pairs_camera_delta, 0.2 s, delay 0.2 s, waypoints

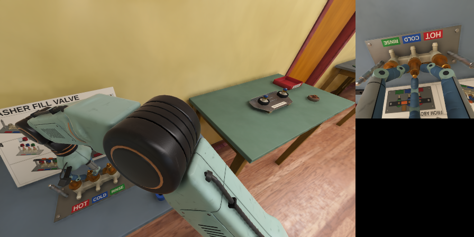R -341 206 497, 0 75 66, -98 -15 16, 27, tips 0 -22 147, 19 11 147, -19 11 147. Base. Camera 1516, 0 -75 -67

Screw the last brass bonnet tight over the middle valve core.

position x=+0 y=+0 z=+0 rotation rx=+0.0 ry=-38.2 rz=-34.0 thumb thumb_x=+0 thumb_y=+0 thumb_z=+0 index index_x=+0 index_y=+0 index_z=+0 middle middle_x=+0 middle_y=-1 middle_z=+0
